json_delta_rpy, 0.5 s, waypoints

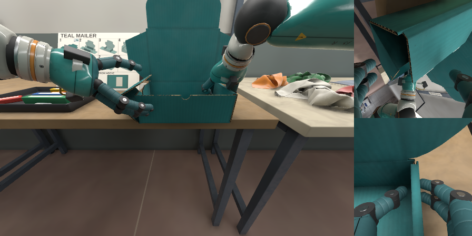R 598 -136 841, 68 0 -74, 1 -100 2, 16, tips 0 -17 145, 12 16 147, -12 16 147. L 476 89 896, 56 -75 -36, 75 26 61, 112, tips 0 66 146, 12 -64 147, -12 -64 147. Base. Head 0 28. Camera 190 0 963, 88 0 -47, 0 -100 0

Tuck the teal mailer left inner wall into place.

{"right": {"position": {"x": -1.3, "y": 1.9, "z": -15.8}, "rotation": {"roll": 0.0, "pitch": -5.7, "yaw": 0.4}, "grip": 0.07, "thumb": {"thumb_x": 0.0, "thumb_y": 5.0, "thumb_z": 0.0}, "index": {"index_x": 0.0, "index_y": -0.3, "index_z": 0.0}, "middle": {"middle_x": 0.0, "middle_y": -4.9, "middle_z": 0.0}}, "left": {"position": {"x": 6.2, "y": 38.5, "z": 0.1}, "rotation": {"roll": 18.8, "pitch": -4.4, "yaw": -22.1}, "grip": 0.93, "thumb": {"thumb_x": 0.0, "thumb_y": 2.0, "thumb_z": 0.0}, "index": {"index_x": 0.0, "index_y": -3.2, "index_z": 0.0}, "middle": {"middle_x": 0.0, "middle_y": -3.2, "middle_z": 0.0}}, "base": {"forward": 0.0, "left": -0.1, "turn_left": 0.0}}
